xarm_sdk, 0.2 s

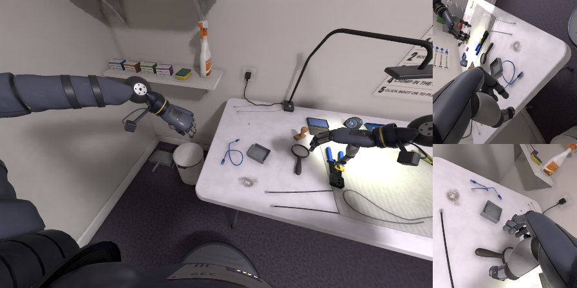R 488 -322 905, 4 9 -100, 55 83 9, 73, tips 15 3 124, 21 91 126, 4 91 126, -13 92 122, -27 90 109. L 505 187 914, 35 -2 -94, 21 98 6, 8, tips 15 -30 124, 15 -64 126, 7 -44 74, -10 -40 66, -21 -39 59. Base. Head 9 49. Camera 127 12 1314, 65 10 -75, 15 -99 0
right.set_servo_cartesian([487.5, -321.9, 905.3, 174.6, -0.7, 146.5])
right.set_gripper_position(647)
right.move_thumb(14.7, 2.6, 124.2)
right.move_index(20.9, 90.5, 125.6)
right.move_middle(3.8, 90.8, 125.7)
right.move_ring(-12.9, 91.5, 121.9)
right.move_little(-27.0, 90.2, 108.8)
left.set_servo_cartesian([505.1, 186.5, 913.5, 176.5, 20.1, 166.8])
left.set_gripper_position(74)
left.move_thumb(14.9, -30.3, 124.3)
left.move_index(15.4, -63.6, 125.9)
left.move_middle(6.7, -43.7, 74.3)
left.move_ring(-9.9, -39.9, 65.9)
left.move_little(-21.5, -39.3, 59.5)
base.move(0.0, 0.0, 0.0)
head.move(8.7, 48.8)

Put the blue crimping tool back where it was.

right.set_servo_cartesian([468.5, -281.0, 912.2, 173.1, -1.4, 142.1])
right.set_gripper_position(645)
right.move_thumb(14.8, 2.6, 124.4)
right.move_index(20.9, 90.4, 125.6)
right.move_middle(3.7, 90.6, 125.7)
right.move_ring(-12.9, 91.3, 121.9)
right.move_little(-27.3, 92.4, 108.6)
left.set_servo_cartesian([505.2, 186.7, 913.5, 176.5, 20.2, 166.8])
left.set_gripper_position(72)
left.move_thumb(14.9, -30.1, 124.3)
left.move_index(14.9, -63.1, 125.9)
left.move_middle(6.6, -43.8, 74.3)
left.move_ring(-9.9, -40.0, 66.0)
left.move_little(-20.9, -39.4, 58.9)
head.move(8.8, 48.8)
